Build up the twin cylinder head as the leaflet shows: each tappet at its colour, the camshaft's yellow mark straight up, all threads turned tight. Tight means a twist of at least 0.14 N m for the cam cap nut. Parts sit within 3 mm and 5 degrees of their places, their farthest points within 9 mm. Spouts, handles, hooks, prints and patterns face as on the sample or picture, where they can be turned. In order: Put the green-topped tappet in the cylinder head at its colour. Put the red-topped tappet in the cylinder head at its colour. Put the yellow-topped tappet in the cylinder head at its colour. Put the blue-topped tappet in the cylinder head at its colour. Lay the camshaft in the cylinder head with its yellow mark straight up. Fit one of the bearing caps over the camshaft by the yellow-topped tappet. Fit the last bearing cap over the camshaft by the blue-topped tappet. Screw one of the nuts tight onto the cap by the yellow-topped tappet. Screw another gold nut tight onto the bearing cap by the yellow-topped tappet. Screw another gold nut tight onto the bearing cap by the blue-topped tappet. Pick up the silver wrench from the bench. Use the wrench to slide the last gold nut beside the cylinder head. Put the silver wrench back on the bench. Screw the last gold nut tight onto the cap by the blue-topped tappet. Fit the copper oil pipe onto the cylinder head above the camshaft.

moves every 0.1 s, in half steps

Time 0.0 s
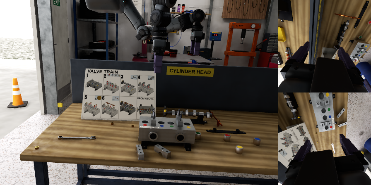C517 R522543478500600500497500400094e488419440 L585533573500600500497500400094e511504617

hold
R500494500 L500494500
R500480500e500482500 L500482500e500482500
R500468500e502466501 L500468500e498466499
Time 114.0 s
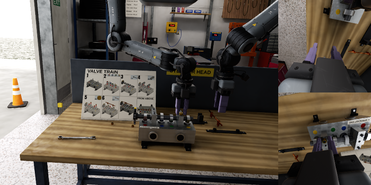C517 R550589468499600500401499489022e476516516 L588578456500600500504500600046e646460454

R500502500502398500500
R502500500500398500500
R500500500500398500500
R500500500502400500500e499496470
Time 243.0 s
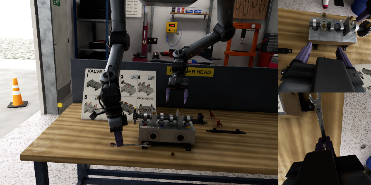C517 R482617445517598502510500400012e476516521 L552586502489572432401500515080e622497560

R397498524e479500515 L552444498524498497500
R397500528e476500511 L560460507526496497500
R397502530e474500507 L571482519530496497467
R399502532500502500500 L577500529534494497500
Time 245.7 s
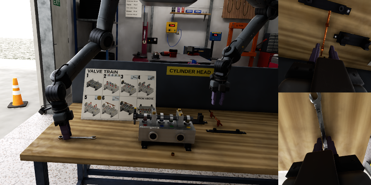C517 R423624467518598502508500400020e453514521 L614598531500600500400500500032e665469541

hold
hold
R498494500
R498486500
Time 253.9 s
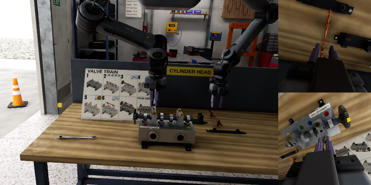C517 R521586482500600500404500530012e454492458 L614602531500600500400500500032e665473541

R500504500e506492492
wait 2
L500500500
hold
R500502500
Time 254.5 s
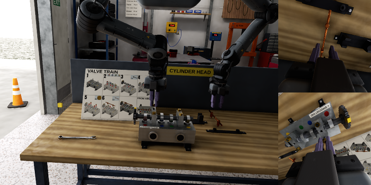C517 R521586482500600500404500529012e455491457 L614602531500600500400500500032e665473541

hold
R500504500
R500508500
R500512502
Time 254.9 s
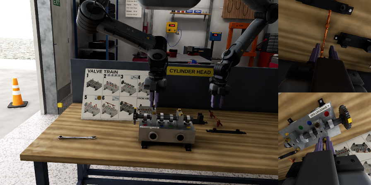C517 R521587482500600500404500529012e455492458 L614602531500600500400500500032e665473541

R500512502e506496494
R500510500e509490488
R500508500e510490490
Re506494494
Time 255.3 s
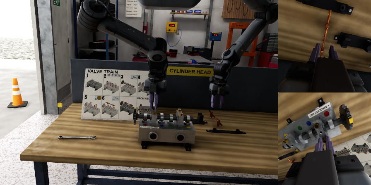C517 R521589482500600500404500529012e457490456 L614602531500600500400500500032e665473541

hold
hold
hold
R500504500500544500500
R500504500500590500500
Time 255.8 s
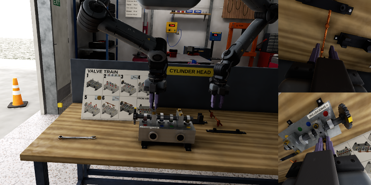C517 R521589482500600500409500542012e456491457 L614602531500600500400500500032e665473541

R500504500498606500500
R500504500500608500500
R500504500500608500500
R500504500500608500500
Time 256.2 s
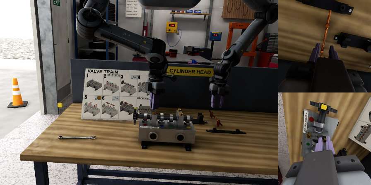C517 R521589482500600500458500591012e451498465 L614602531500600500400500500032e665473541

R500504500500608498500e478534551
R500502500500608498500
R500502500500606500500
R500502500500608500500
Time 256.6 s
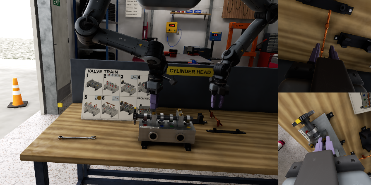C517 R521589482500600500546500589012e448505475 L614602531500600500400500500032e665473541

R500502500500608500500
R500502502500608500500e494526558
R500502502500608500500
R500502502500608500500
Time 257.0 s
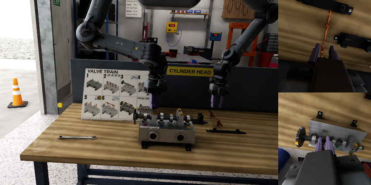C517 R521589482500600500596500527012e447510487 L614602531500600500400500500032e665473541

R500502502500608498500
R500502502500608498500
R500502502502608500500
R500502502502608500500e513522576
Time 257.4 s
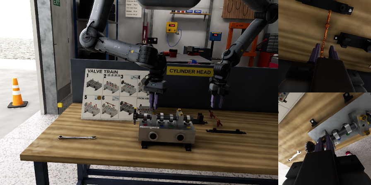C517 R521589482500600500586500448012e448515501 L614602531500600500400500500032e665473541

R500502502500608498500
R502502502500608500500
R502502500502608500500
R502502500500608498500
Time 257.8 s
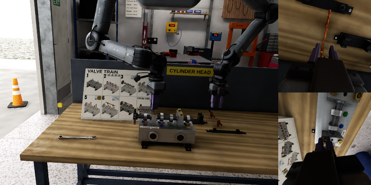C517 R521589482500600500521500402012e450518517 L614602531500600500400500500032e665473541

R500502500500608498500
R500502500502608498500
R500502500502608500500
R500502500500606500500
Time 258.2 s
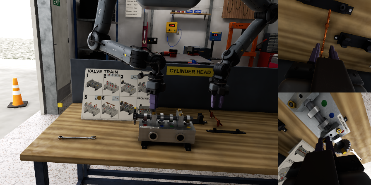C517 R521589482500600500452500412012e450517527 L614602531500600500400500500032e665473541

R500502500500608500500
R500502500500608498500
R500502500500608498500
R500502500500608498500
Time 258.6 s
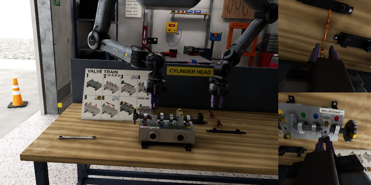C517 R521589482500600499401500485012e448516532 L614602531500600500400500500032e665473541

R500502498500608500500
R500500498502608500500
R500500500500608498500
R500500500500606498500
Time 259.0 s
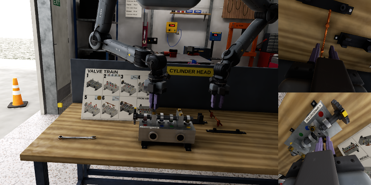C517 R521589482500600500416500554012e450516535 L614602531500600500400500500032e665473541

R498500500500606500500
R498500500500606500500
R498500500500604500500
R498500500500598500500e512502503
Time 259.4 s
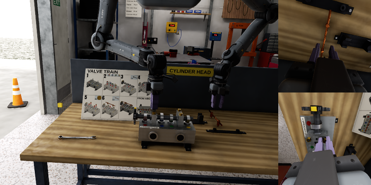C517 R521589482500600500482500598012e453517536 L614602531500600500400500500032e665473541

R498500500500560500500
R498500500500520500500
hold
hold
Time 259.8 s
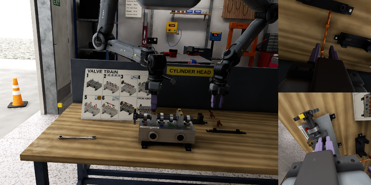C517 R521589482500600500519500598012e454517536 L614602531500600500400500500032e665473541

R498500500500498500510
hold
hold
hold
hold
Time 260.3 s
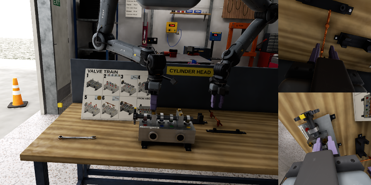C517 R521589482500600500519500598022e454517536 L614602531500600500400500500032e665473541

hold
R502500500500476500500
R500500500500432500500
R500500500500404500500
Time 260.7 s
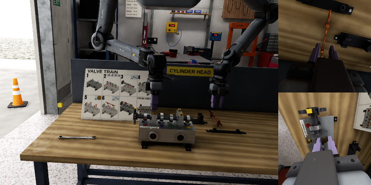C517 R521589482500600500485500599022e452517536 L614602531500600500400500500032e665473541

R500500500500396500500
R500500500500394500500
R500500500500394500500
R500500500500396500500
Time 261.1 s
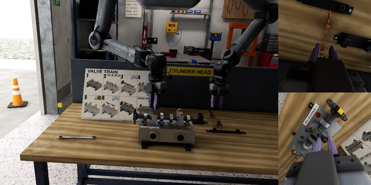C517 R521589482500600499418500557022e449516535 L614602531500600500400500500032e665473541

R500500498500396500500
R500500500500394500500
R500500500500394500500
R500500500502396500500
